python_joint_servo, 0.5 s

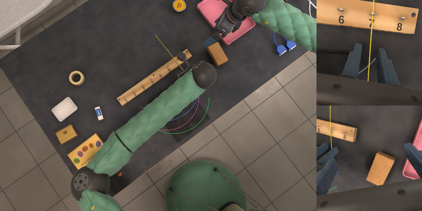R joints 17 63 -14 111 -102 86 11, 682 -480 928, 19 30 -93, 30 -92 -24, 110. L joints 66 -1 -90 92 -135 88 80, 653 -325 826, 34 -7 -94, -22 -97 0, 25. Torso joints 704. Camera 542 -64 1815, 8 -9 -99, -68 -73 1
right.servo_j([0.305, 1.097, -0.236, 1.946, -1.777, 1.505, 0.185])
right.gripper.move(0.110)
left.servo_j([1.147, -0.017, -1.568, 1.606, -2.356, 1.531, 1.396])
left.gripper.move(0.025)
torso.move(0.704)

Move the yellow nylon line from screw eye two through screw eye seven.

right.servo_j([0.308, 1.113, -0.223, 1.953, -1.758, 1.515, 0.189])
left.servo_j([1.164, -0.009, -1.551, 1.655, -2.343, 1.566, 1.415])
left.gripper.move(0.034)
